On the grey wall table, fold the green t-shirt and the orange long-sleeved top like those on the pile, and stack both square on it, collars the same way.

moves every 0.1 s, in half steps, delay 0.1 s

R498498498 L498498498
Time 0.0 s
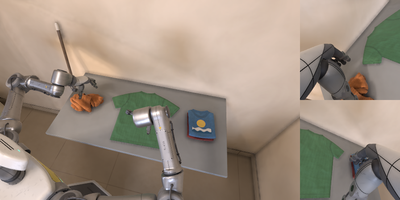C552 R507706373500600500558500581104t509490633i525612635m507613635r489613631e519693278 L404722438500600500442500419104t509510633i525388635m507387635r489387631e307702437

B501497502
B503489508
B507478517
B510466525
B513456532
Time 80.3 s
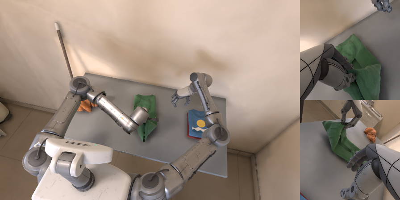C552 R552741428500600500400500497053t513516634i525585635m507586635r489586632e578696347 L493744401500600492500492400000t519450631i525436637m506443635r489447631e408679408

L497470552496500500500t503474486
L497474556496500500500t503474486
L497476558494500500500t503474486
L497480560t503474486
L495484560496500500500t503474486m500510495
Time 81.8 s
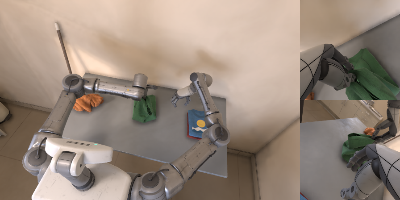C552 R552741428500600500400500497053t513516634i525585635m507586635r489586632e578696347 L492736438500598481499481402000t519449631i525436637m506443635r489448631e402678409

Lt503474486
Lt503474486
Lt503474486
Lt503474486
Lt503474486
Lt503474486
Lt503474486
L496492492t503474486
L497480476504500500500t503474486
L498470464506500500500t503474486
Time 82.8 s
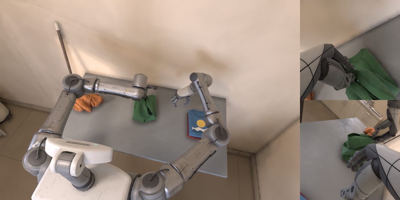C552 R552741428500600500400500497053t513516634i525585635m507586635r489586632e578696347 L492736438500598481499481402000t519449631i525436637m506443635r489448631e402678409

L500466460508500498500t503474486
L498470460508500498500t503474486
L499482456508500500500t503474486
L499492452506500500500t503474486
L499494450506500500500t503474486
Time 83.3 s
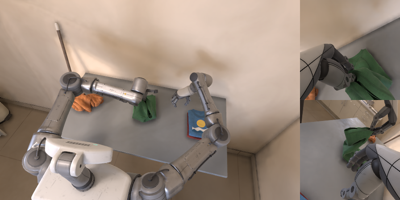C552 R552741428500600500400500497053t513516634i525585635m507586635r489586632e578696347 L492729428500599488499488401000t519449631i525436637m506443635r489448631e402674408

L497494450508500500500t503474486
L497494450508500500500t503474486e512490497
L499498448506500500500t503474486
L499508448506500500500t503474486
L499516450508500500500t503474486
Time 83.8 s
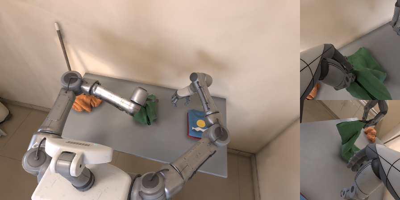C552 R552741428500600500400500497053t513516634i525585635m507586635r489586632e578696347 L493728414500600495500495400000t519449631i525436637m506443635r489448631e405672408

L499518452508500500500t503474486e524500495
L499518450506500500500t503474486e522482493
L497518448506500500500t503474486e529476490
L497520454506500500500t503474486
L498524462506500500500t503474486e526502494
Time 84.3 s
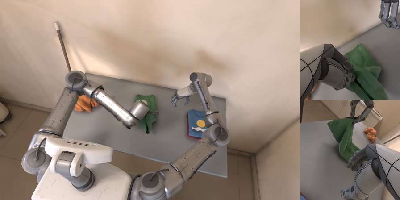C552 R552741428500600500400500497053t513516634i525585635m507586635r489586632e578696347 L493733403500600502500502400000t519449631i525436637m506443635r489448631e410669406

L500528468t503474486e527492492
L498530470502500500500t503474486e525488491
L498530470502500500500t503474486e524504493
L498530470504500500500t503474486e524518495
L497524476t503474486e518518497
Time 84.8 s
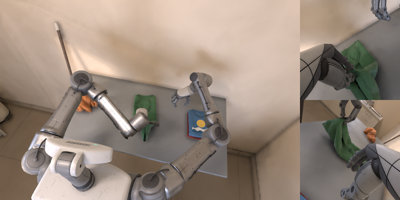C552 R552741428500600500400500497053t513516634i525585635m507586635r489586632e578696347 L493741394500600506500506400000t519449631i525436637m506443635r489448631e417668404

Lt503474486
L498502496t503474486
L498498498t503474486
Lt503474486
Lt503474486
Lt503474486
L496506494t503474486
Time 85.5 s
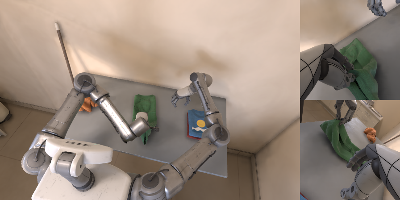C552 R552741428500600500400500497053t513516634i525585635m507586635r489586632e578696347 L493744391500600507500507400000t519449631i525436637m506443635r489448631e419670404

L497518486t503474486
L497526482t503474486
L499526482t503474486
L497526484t503474486
L497526484t503474486
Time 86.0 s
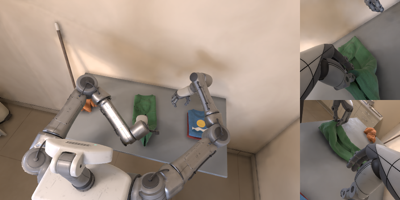C552 R552741428500600500400500497053t513516634i525585635m507586635r489586632e578696347 L493750388500600507500507400000t519449631i525436637m506443635r489448631e422675404

L497524486t503474486
L499522488t503474486
L497522490498500500500t503474486
L497522490t503474486
L499522490498500498500t503474486
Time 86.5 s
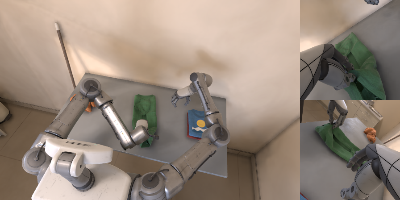C552 R552741428500600500400500497053t513516634i525585635m507586635r489586632e578696347 L493756385500600506500506400000t519449631i525436637m506443635r489448631e424679403

L499522490t503474486e506512498
L496514494t503474486e504506498
Lt503474486
Lt503474486
Lt503474486
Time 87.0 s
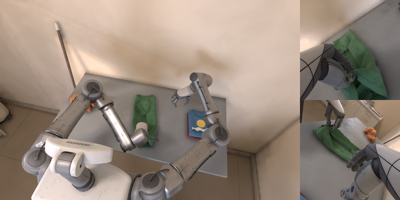C552 R552741428500600500400500497053t513516634i525585635m507586635r489586632e578696347 L493760384500600505500505400000t519449631i525436637m506443635r489448631e425682403

L498500498t503474486
L498506496t503474486
L498514496498500500500t503474486
L498520496t503474486
L496522496t503474486
L496522494t503474486
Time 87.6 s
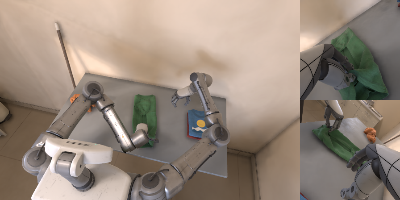C552 R552741428500600500400500497053t513516634i525585635m507586635r489586632e578696347 L493764383500600504500504400000t519449631i525436637m506443635r489448631e425684403

L498522494498500500500t503474486
L498520494t503474486
L498520494t503475486
L496514494t502480490i496523491m500508496r500498500
L496506494t500494498i498514495m501503498r500495500
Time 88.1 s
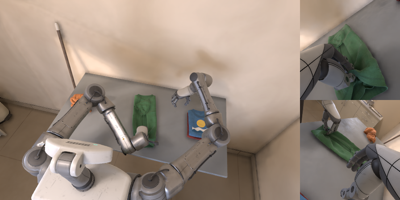C552 R552741428500600500400500497053t513516634i525585635m507586635r489586632e578696347 L493770382500600504500504400000t519449631i525436637m506443635r489448631e426688403

L498500492t498510502i500503498m501495500r500489500
L498498492t498510503i500505498m501498500r500494500
L498498492t497514503i499502498m501494501r500494500
L496498494t498509502i499501499m500497501r500498500
L496498494t499508501i500496500m500495501r500495500
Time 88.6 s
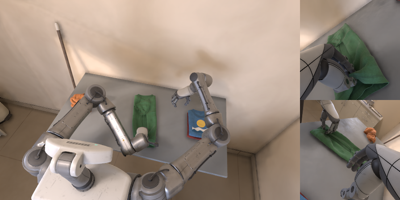C552 R552741428500600500400500497053t513516634i525585635m507586635r489586632e578696347 L493770381500600504500504400006t517461634i525439635m507438635r489438631e427690402

L498498494t500501500i500498500m500499500r500499500
L498498492t500501499i500495500m500497499r500496500
L498498492t500498499i500499500m500500499r500499500
L496498492t500502500i500496501m500496500r500496500
L496498492t500501500i500498500m500498500r500498500
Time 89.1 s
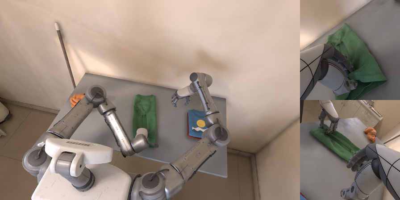C552 R552741428500600500400500497053t513516634i525585635m507586635r489586632e578696347 L493770379500600504500504400014t516464634i525435635m507435635r489434631e428690402

Lt499505500i500495500m500495500r500495500
L498498494t499507500i500493500m500493500r500493500e504496498
L498492494500502500500t498509500i500491500m500491500r500491500e504488498
L496482496
L496476498500502500500
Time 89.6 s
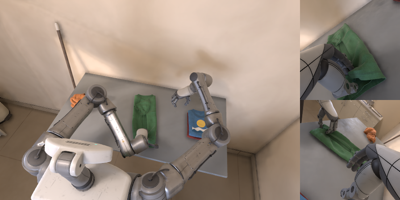C552 R552741428500600500400500497053t513516634i525585635m507586635r489586632e578695347 L493769378500600504499504400034t515474634i525424635m507424635r489424631e428688402

L496476498500504500500
L496476500
L496476500500504500500
L488480499500508502500
L476486499500514504500
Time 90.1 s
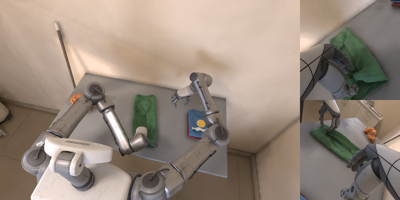C552 R552741428500600500400500497053t513516634i525585635m507586635r489586632e578695347 L492763378500600503494503400036t514475634i525423635m507423635r489423631e426684403

L468492500502518506500
L468492502502518508500
L468494500502518508500
L470492502502518506500
L470492500502520506500
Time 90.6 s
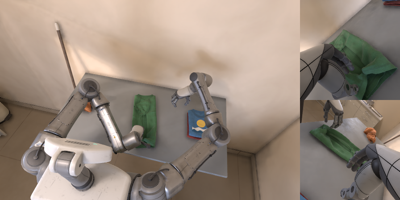C552 R552741428500600500400500497053t513516634i525585635m507586635r489586632e578695347 L485762378495600505479504402036t514475634i525423635m507423635r489423631e421680405

L468492500502518508500
L478496499500512506500e482486503
L490498499e490490501
hold
hold
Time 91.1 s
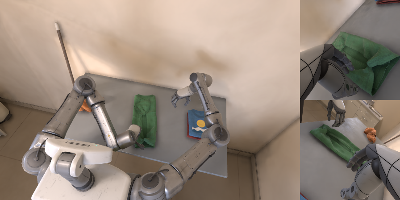C552 R552741428500600500400500497053t513516634i525585635m507586635r489586632e578696347 L480760379491599506469503405036t514475634i525423635m507423635r489423631e416676406

hold
hold
R496500498e496498506 Le500500502
Re494494506 L498500498e500498502
Re494490506 Le502498502
Re494488506 Le504496502
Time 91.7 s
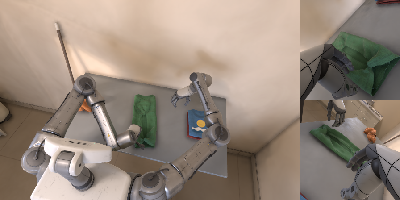C552 R552741428500600500400500497053t513516634i525585635m507586635r489586632e578695347 L480760379491599506469503405036t514475634i525423635m507423635r489423631e416676406

Re494486506 Le504494502
Re492486506 Le502494500
Re492482506 Le502494500
Re492480506 L498500500e502492500
Re492484506 Le502494500
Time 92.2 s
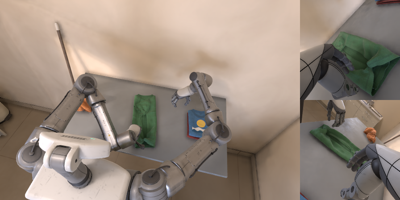C552 R552741428500600500400500497053t513516634i525585635m507586635r489586632e577691346 L480761379491599506469503405036t514475634i525423635m507423635r489423631e418674406

Re490488507 Le502494500
Re490484507 Le500492498
Re490480507 Le502490498
R498498498e490482507 L496498498e500488496
Re488482507 Le500490498
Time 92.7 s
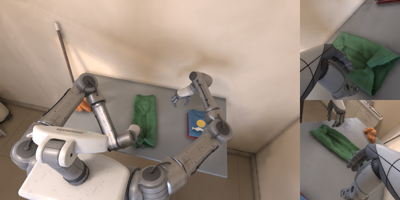C552 R552741428500600500400500497053t513516634i525585635m507586635r489586632e576686346 L480761379491599506469503405036t514475634i525423635m507423635r489423631e419672405

Re488482507 L498496498e502490496
R496496498e490486507 Le500492498
Re492492506
hold
R498496498
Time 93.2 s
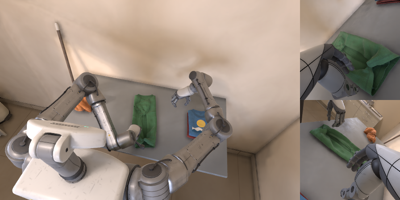C552 R552741428500600500400500497053t513516634i525585635m507586635r489586632e575682347 L480761379491599506469503405036t514475634i525423635m507423635r489423631e420670405

hold
hold
hold
R483504479500512500500t500501500i500499500m500499500r500499500 L496498498500500496500
R470510460500524500500t500502500r500498500 L496500498498500494500
R465514448498530502500t500504500 L498500498498502494500
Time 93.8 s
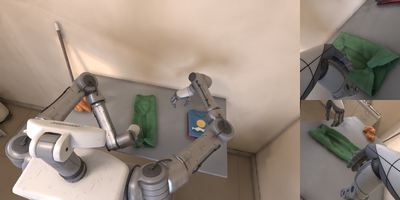C552 R551742426500600499400500502052t513517634i525585635m507585635r489585632e577682345 L480761379493600506469503405036t514475634i525423635m507423635r489423631e419670405

R465514448498530502500t501509499i499496500m500498500r500498500 L498498498498502492500
R465516450498530502500t500501500i500498500m500497500 L498500498498500492500
R465516452498530502500t500506499i499496500r500498500 L496500500498500492500
R465514452498530504500t500498500i500499500m500499500 L498500500498500494500
R465514450498530504500t500501500r500497500 L498500498498500494500
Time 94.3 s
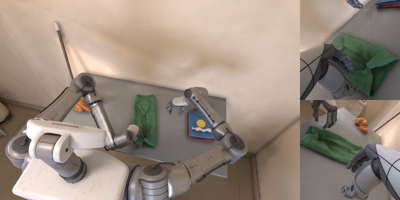C552 R542747414499600498404500529043t514523634i525581635m507582635r489583632e587685328 L480761379499600504468504405036t514475634i525423635m507423635r489423631e415672406

R465516450498530502500t500506500i500497500m500498500 L498500498496500494500
R465516450498530502500t500500501i500498500m500497500r500498500 L498500498496500492500
R465516452498530502500t500503500m500499500e515498457 L498500498498500492500
R465516452498530502500t500507499i500495500m500497500r500498500 L496502498498500492500
R465516452500530502500t500499500i500499500 L498502498498500494500
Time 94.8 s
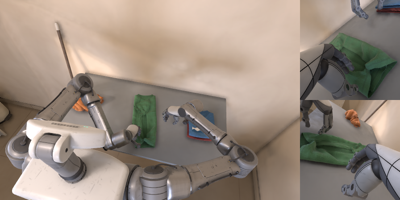C552 R534751401497600496416499554038t514525634i525579635m507580635r489580632e592685314 L481761378505600502469504405036t514475634i525423635m507423635r489423631e412673406

R465516450500530502500t500502500i500499500m500499500r500497500 L498500498498500494500
R467516450498528502500t499496500m500498500 L498500498498500492500
R465516452498528502500t500498500 L498500500498502492500
R458520461498528502500 L498504500498502494500e492500502
R452522471500530504500 L502508498
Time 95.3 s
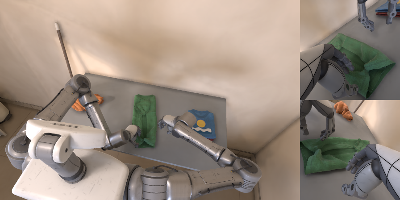C552 R524756388494600496435499576035t514525634i525577635m507577635r489577632e594692300 L481762378512599500468504405036t514475634i525423635m507423635r489423631e408675407

R451524477500530506500 L504510496498500498500
R451524477500528506500 L504508496
R451526475500528506500 L502508498500500498500
R451524475500528504500 L502508498500500496500
R451524475500528504500 L502510498
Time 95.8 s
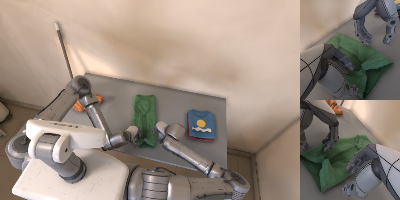C552 R513763382488599497456497590035t514525634i525577635m507577635r489577632e588708295 L483765378513599500468504405036t514475634i525423635m507423635r489423631e409677406

R453522477502526504500 L502510498
R469514484502516502500 L500506498500500498500
hold
R496500498500500500500
hold
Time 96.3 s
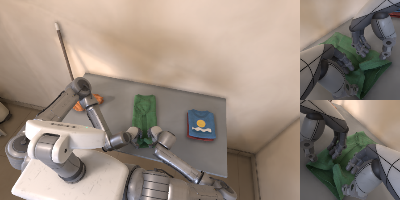C552 R505766379486599500470496595035t514525634i525577635m507577635r489577632e579723289 L483767378515599499468504405036t514475634i525423635m507423635r489423631e408680406

hold
hold
R500502498 L496502500
R500508500 L496508500500500502500
R500512500500500498500 L496512500
R500512500 L496512500
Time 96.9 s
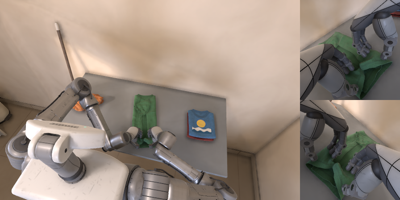C552 R505768379486599500470496595035t514525634i525577635m507577635r489577632e578723289 L483768378514599499468504405036t514475634i525423635m507423635r489423631e408681406

R500512498500500498500 L496512502
R500510498 L496510502e504502498
R498506500 L496506500502500502500
hold
L498500498500500500500
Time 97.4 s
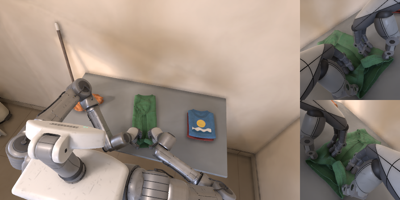C552 R506771379487599500469496595035t514525634i525577635m507577635r489577632e578724288 L483770379513599500468504405036t514475634i525423635m507423635r489423631e409681406

hold
R498498498
hold
hold
R500500500
hold
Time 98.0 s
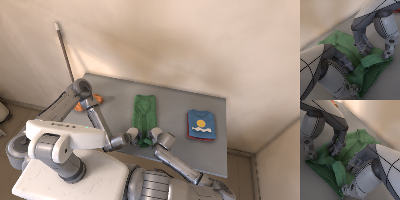C552 R506771379487599500469496595035t514525634i525577635m507577635r489577632e578724288 L483771379513599500468504405036t514475634i525423635m507423635r489423631e409681405

hold
R498498498
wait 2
R498502498 L498502498
hold
R496502498 L498504498
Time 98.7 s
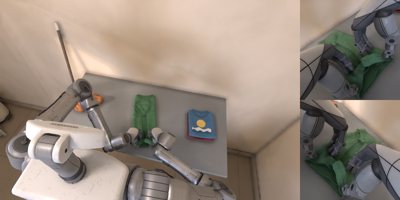C552 R506771379487599500469496595035t514525634i525577635m507576635r489577632e578724288 L483771379513599500468504405036t514475634i525423635m507423635r489423631e409682405

hold
R498502500
R498502500
L498502500
R498502498m500501501
Rt500499501r499501500
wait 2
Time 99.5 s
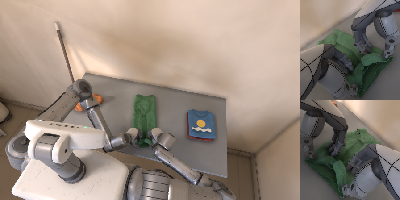C552 R506772379487599500469496595035t514525634i525577635m507576635r489577632e578725288 L483771379513599500468504405036t514475634i525423635m507423635r489423631e409682405

Lr499500500
Rr500500499
hold
Rt500501500m500499501r500498500 Lt500499500i500501500m500501500r500501500
R498504500t500503499m500500501r500497501 L500502500t500496499i500502500r501504500
R498504502t501509498i500497500m500498500r500495501 L500504502t501486497i499507498m500503499r501505500
R498504502t502517496i500492499m500496499 L498504502t502475493i499513497m500506498
R498504502t502524493i499487497m500494498 L498502504t503467488i498518495m499509497r500503500
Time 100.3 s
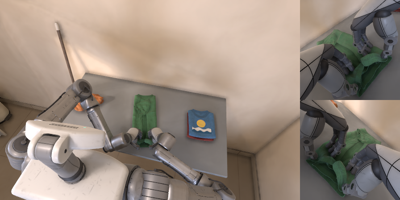C552 R506772379487599500469496595031t515528634i525576635m507575635r488574632e578725288 L483772379513599500468504405030t515471633i525426635m507425635r489426631e409682405

R498502502t503529488i498483495m499491497r500498500 L498502504t502474490i499515496m499509498r500503500
R498502502t502523490i499486496m499491498r500497500 L498502502t500484493i499511496m500508498r500504500
R496504502t500515494i499490497r500497500 L498502502t500487495m500505500r500504500
R496504502t500515494i499489497m500494499r500497500 L498502504t500488496i499512497m500504500r500505500
R498504502t500515494i499488496m500494499r500497500 L498504504t500490496m500504500r500505500
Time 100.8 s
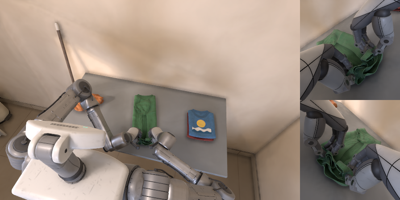C552 R506772381487599500469496595002t519549629i524566633m506567633r488569631e577725289 L483772380513599500468504405001t519451629i524434633m506434632r489431631e408682405

R498504502t500514494m500494499r500497500 L498504504t500489496
R498504502t500513494i499487496m500494499r500497500 L498504504t500490496m500504499r500505500
R498506504t501515493i498486495m500493498r500497500 L498506504t500489496i499512496m500504499
Rt501516492i498485495 L498506504t500488495i499513496m500504499
R500504504t501519491i498484494m500493498 L496504504t501484493i498515495m500505499
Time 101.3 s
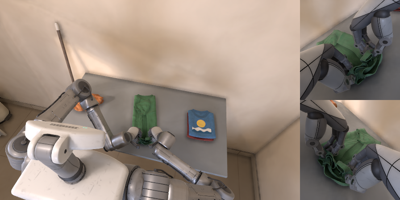C552 R506772381487599500469496595000t519549629i524566634m506565633r488565631e577725290 L483772381513599500468504405000t519452630i524435634m506437633r489436631e408682405

R500506504t501520490i499483494 L496506504t502479490i497518493m500507498r500505498
R498506504t502521490m500493498r500499500 L498506504t502478489
R498504504t502521489i498482493 L496504506t502477488i498519492m500507497
Rt502522489m499492497r500499500 L496504506t502477488
R500506504t502522489 L498506506t502477488i498520492m500507497
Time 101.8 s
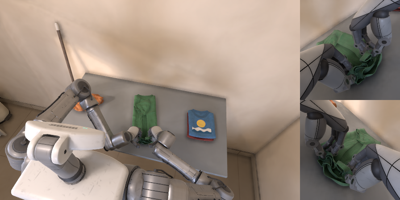C552 R506772383487599500470496595000t519549630i525566635m507564634r488563631e577725291 L483772382513599500468504405000t519452630i524435635m507438634r489440630e407682406

R500504504t502522489i498481493 L498504506t502477488m499508497
Rt502522489 Lt502477488
Rt502522489 Lt502476488
R498506500t502522488m500492497r500499500 L496506502t502476488i497520492m500508497
Rt502522488 Lt502476488
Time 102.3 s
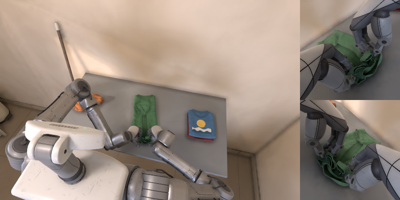C552 R506772383487599500469496595000t519550630i524566635m506563633r488561631e577725292 L483772383513599500468504405000t519452630i525435635m506438634r489440629e407682406

Rt502522488 Lt502476488
Rt502522488 Lt502476488
Rt502522488 Lt502476488
Rt502523488 Lt502476488
Rt502523488 Lt502476488
Rt502523488m500491497 Lt502476488
R498500500t502523488 L496502502t502476488i497521492
R500482502496502498500t502523488i498480492 L496482504498498502500t502476487i497521491
R500462504494502496500t502523488 L496460506494496504500t502476487m500509496
R500448508494502498500t502523488r500499500 L495446510494494502500t502475487i498522491m500509496e493452510
R497444512494502498500t502523488 L493444512494496502500t502475487
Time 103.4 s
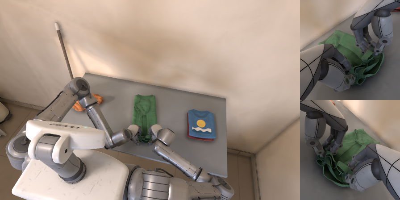C552 R506769384488599498470498596000t519550630i525566635m506563634r488561631e578724294 L483769384512599498469502405000t519451631i523435636m506438634r489441629e406679407

R499446516494504498500t502523488m500492497 L495446516496498502500t502475487
R499448520t502523488 L495450522496498502500t502475487m500509496
R500450526496502500500t502523488r500499500 L494452528496496502500t502475487e482452507
R500452532494502500500t502523487i496479492m500492496 L494452532494496502500t503475487e478446507
R500454536494502498500t502523487 L496454536t503475487e478448505
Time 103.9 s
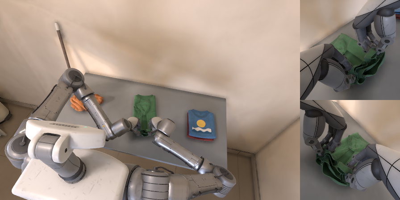C552 R507755389489599494473503596000t519551630i526566635m506561634r488560631e580717304 L482755389511599494473497404000t518452631i523435636m507439634r489441629e402666409

R500456538494504498500t502523487 L494456538496498502500t503474487
R500458542496504498500t502524487 L494458542494498502500t503474487i499523491
R497462544496502498500t502524487m500492496 L493462546494496502500t503474487
R497464550496502498500t502524487 L495464550496496500500t503474486m499510495
R497466552496504498500t502524487 L495466552496498500500t503473486m499512495e480462497
